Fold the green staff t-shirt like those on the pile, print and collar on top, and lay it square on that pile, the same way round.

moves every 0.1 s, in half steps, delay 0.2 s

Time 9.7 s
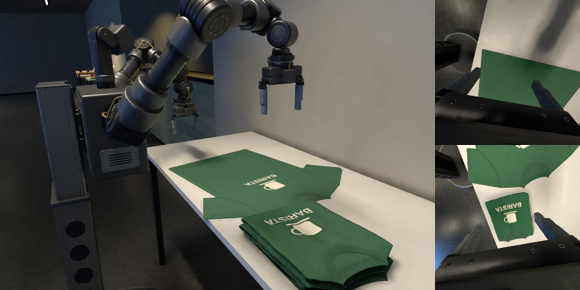C516 R546547494500600501591500542110e494479457 L458597644500600500582500557110e412498672

R500496500 L500496500
R500484500e499482502 L500484500e499486502
R498468501e498466501 L500468500e499470502
R498452501e499454502 L498452501e496456501
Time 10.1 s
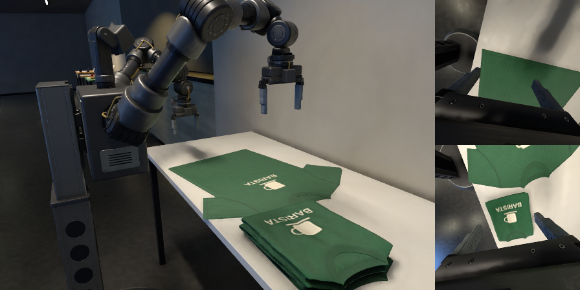C516 R546545494500600500591500542110e494478458 L459595644500600500582500557110e411497672

R498446499e497452505 L498446501e494450500
R500452500e499454504 L500452500e498452499
R500458500e501458502 L500458500e500458500
R502460499e501460502 L500460500e500460500
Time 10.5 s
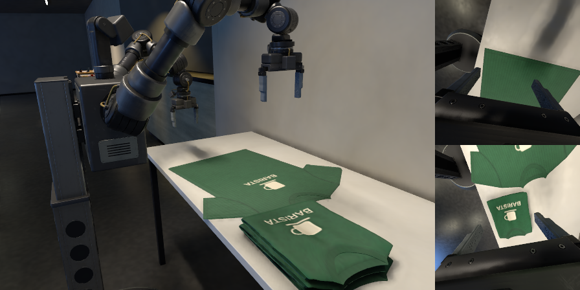C516 R545535494500600500591500542110e493468458 L458585644500600500582500557110e411487672

R500460500e500460500 L500460500e500460500
R500462500e502460499 L500462500e500460500
R500466500e505462495 L499468498e503464503
R500478500e506472492 L500480500e505474505
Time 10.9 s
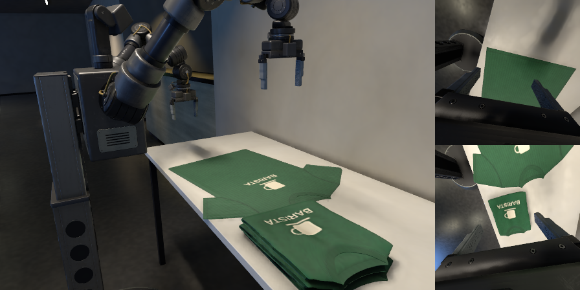C516 R546527494500600500591500542110e493460458 L458576644500600500582500557110e411479672

hold
R500502500 L500500500
hold
hold
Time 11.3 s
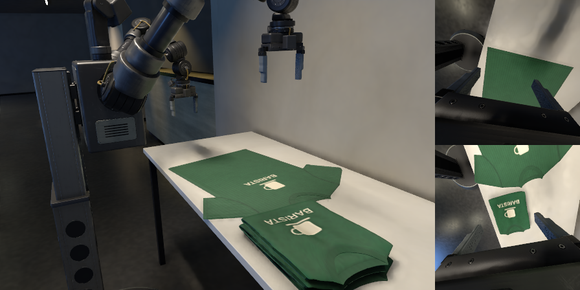C516 R546524494500600500591500542110e494457457 L458574644500600500582500557110e412475673

hold
hold
L499498504499498498500
L496496514501496498500
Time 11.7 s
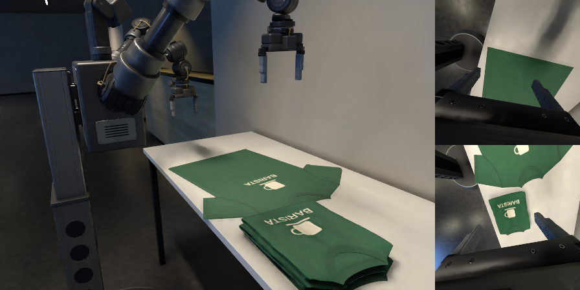C516 R546524494500600500591500542110e494457457 L458574644500600500582500557110e412475673

L490492524501492498500
L486490533503490497500e470492504
L482488540503488497500e462490505
L476486548503484497500e453490509
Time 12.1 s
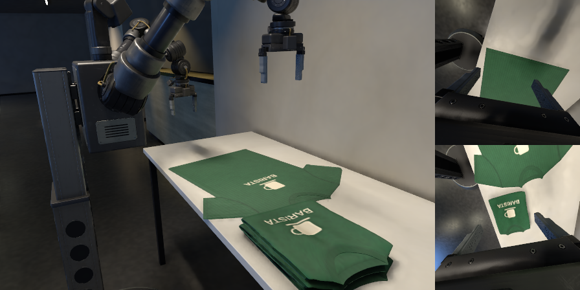C516 R546524494500600500591500542110e494457457 L457573648502600501579498561110e407475674

L472486554503480495500e441494512
L464486558502478493500e433498513
L459488559502478493500e427502514
L453490561500476494500e421506514
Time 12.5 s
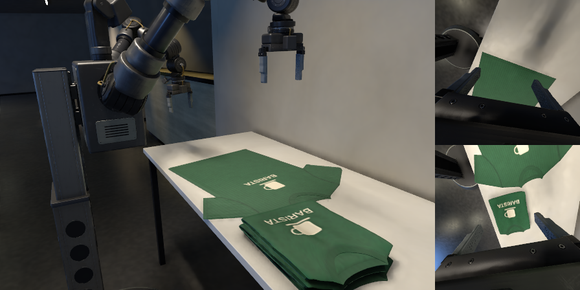C516 R546524494500600500591500542110e494457457 L451570659505600503571494571110e395474676

L448496558498474494500e417514515
L443502556496472493500e411522515
L441508550493472491500e408530513
L441516542492472492500e410542513
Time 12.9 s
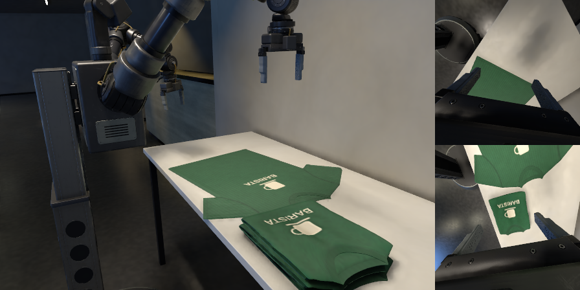C516 R546524494500600500591500542110e494457457 L439569673510599503554492584110e377477680

L442526531490474493500e415554514
L447536519485474492500e419564515
L455546509483478490500e425572513
L463554496481480491500e435582512
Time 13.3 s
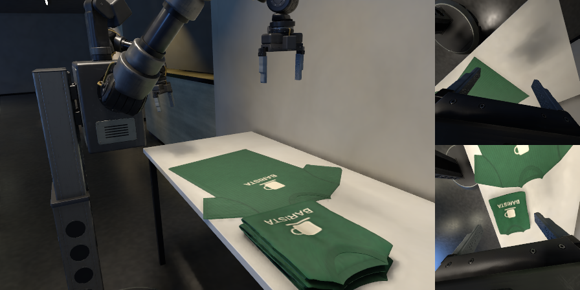C516 R546524494500600500591500542110e494457457 L429574678516599497538497592110e359488683

L475560486479484493500
L487562477479488493500e462590513
L500566469479490493500e475596513
L511566459479494493500e489596513
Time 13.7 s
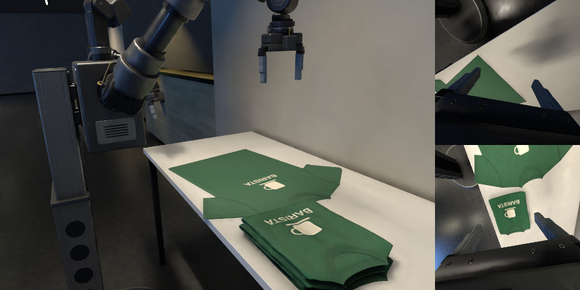C516 R546524494500600500591500542110e494457457 L423586676523596485527509596110e347506685

L521564450481498493500e504596513
L532560443482504495500
L544556434482508495500
L546554429484512496500e552580514
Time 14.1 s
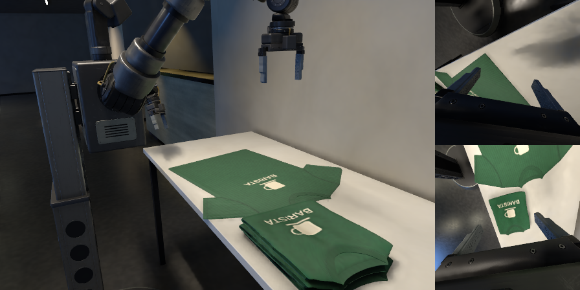C516 R545524494500600500591500542110e494456457 L427599666528592472527521594110e348525688

L550546426487516497500e564570513
L554536425491520498500e577554514
L552530427496522499500e584542512
L547524433498524501500e588532509
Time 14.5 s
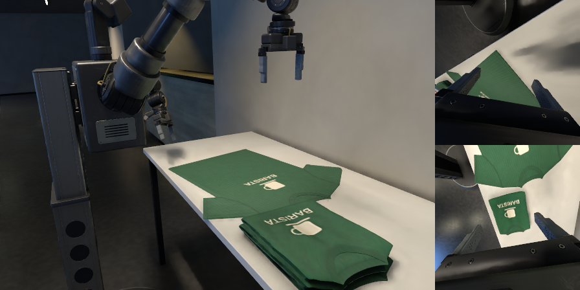C516 R546524494500600500591500542110e494457457 L438610651525588460537529588110e361540691

L545520438500524500500e591520506
L540516443504526501500e595504504
L536512452509526502500e596492502
L531508462513526503500e595482498
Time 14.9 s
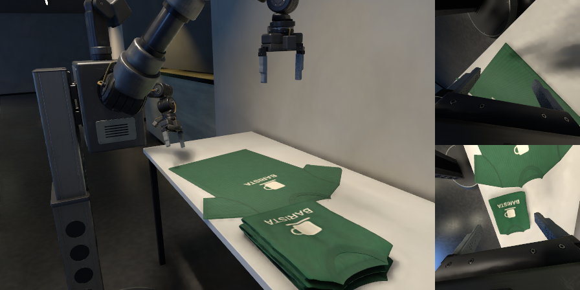C516 R546524494500600500591500542110e494457457 L447614637518588456552529580110e380545692

L526506474515526502500e586472496
L522504483517524501500e581464494
L519500493519522503500e576460491
L517498501521520502500e575456485
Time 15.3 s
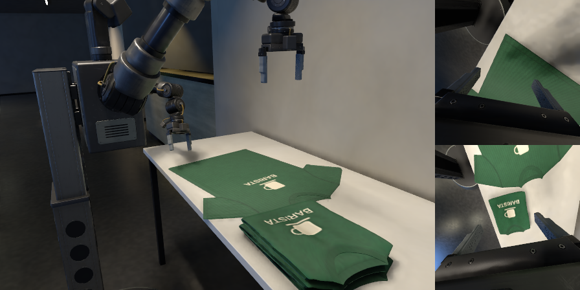C516 R546524494500600500591500542110e494457457 L454616631508593465567521571110e398540692

L513498511523520502500e568450485
L513496517523518502500e560450485
L510494522521514502500e548454484
L511488524519512503500e543450484
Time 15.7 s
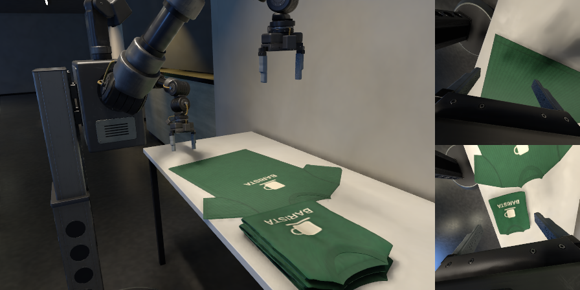C516 R546525494500600500591500542110e494457458 L456616633503597478575512565110e412530689

L507490525519510503500e539456483
L507490525519508501500e531460485
L507490523516508500500e523464487
L506490521513506501500e521470486
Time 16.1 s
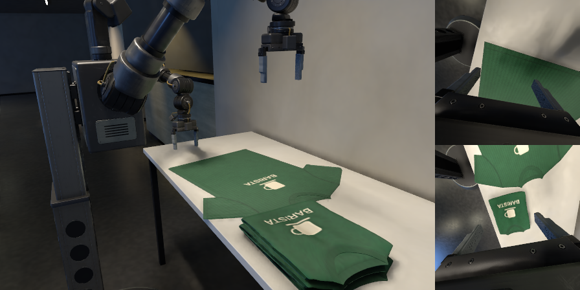C516 R546524494500600500591500542110e494457457 L458613638501600492580505560110e420521685

L503492518509504502500e514478490
L501494512506502500500e509484493
L502496506504502501500
L501498502
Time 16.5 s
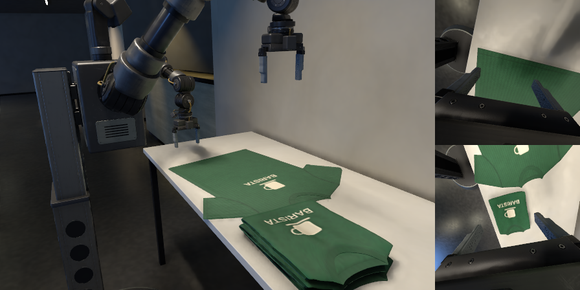C516 R546524494500600500591500542110e494457457 L459612642500600499582500557110e423515684

hold
hold
hold
R499502502500504500500
R499508502500508500500 L500502500
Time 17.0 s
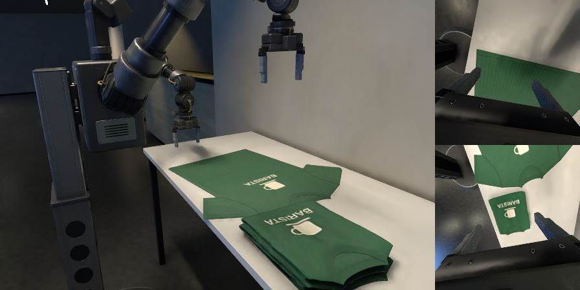C516 R546524494500600500591500542110e494457457 L459612642500600500582500557110e423515683

R501514504500512500500
R502518506500514500500 L500504500
R501520510500518500500
R501524512500522500496 L500504500500500500496
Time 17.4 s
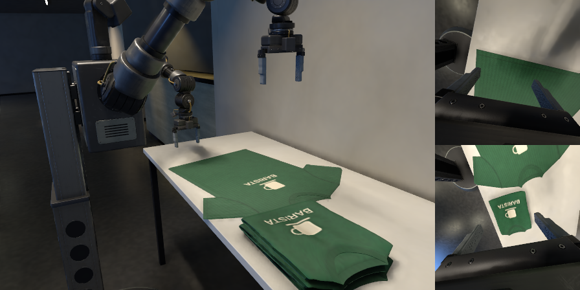C516 R546527495500600500594500534110e496458456 L459612642500600500582500557110e423515683

R499528513500526500500 L500504500
R499532513500530500494 L500506500500500500494
R501536512500532500500 L500506500
R502540514500534500500 L500506500
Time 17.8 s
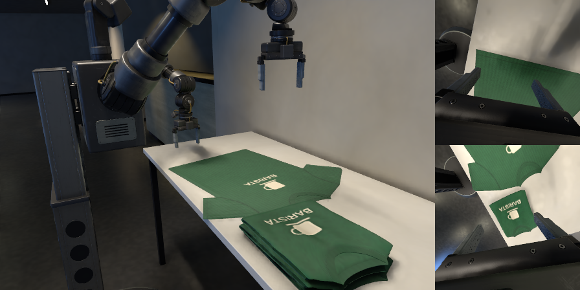C516 R546532497500600500598500520104e499461456 L459613642500600500582500557104e424516683

R500540516500536500500 L500508500
R500542516500536500497 L500508500500500500497
R502542514500536500500 L498506501
R501542512500536500500 L500506500
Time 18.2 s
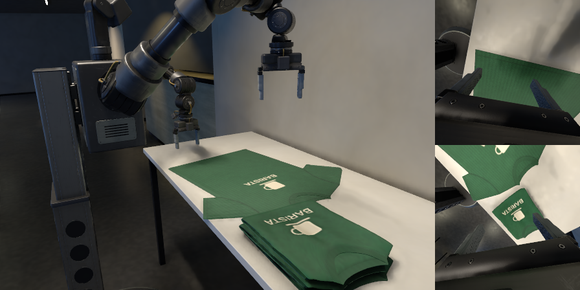C516 R546541501500600500600500491101e504467455 L459615642500600500582500557101e424517683

R501542512500538500500 L500506500
R500542515500538500496 L500506500502500499496
R500542515500536500500 L500508500
R501542512500536500500 L498508501500500500500
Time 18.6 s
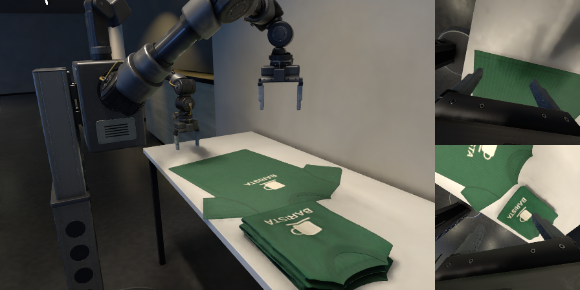C516 R546550504500600500594500465097e508472456 L459616643500600500582500557097e424518683

R501542510502536499500 L500506500
R499542513502536499497e513520503 L500506500500500500497
R499542511500536500500 L500506500
R501544510500536500500 L500506500
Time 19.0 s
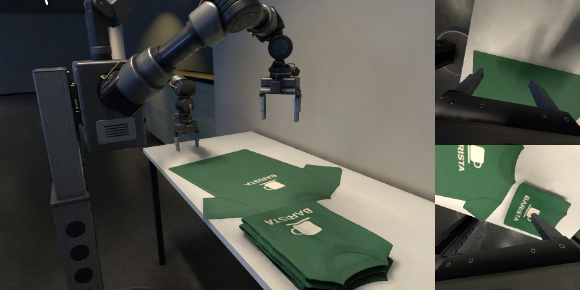C516 R547558506500600500583500445094e512477456 L459617643500600500582500557094e425519683

R501542512500536500500 L500506500
R501544510500536500496 L500508500500500500496
R500544508500536500500 L500508500
R500542508500536500500 L499506498
